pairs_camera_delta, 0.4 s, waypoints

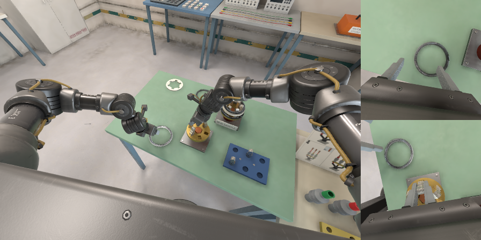R 60 8 754, -35 40 85, 43 -73 53, 15. L -162 51 772, 9 19 98, 93 34 -15, 84. Base. Camera 756, 0 -57 -82

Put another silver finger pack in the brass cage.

R: position x=+0 y=+5 z=+6 grip=-15 | L: position x=+0 y=+0 z=+0 | base forward=+0 left=+0 turn_left=+0.0
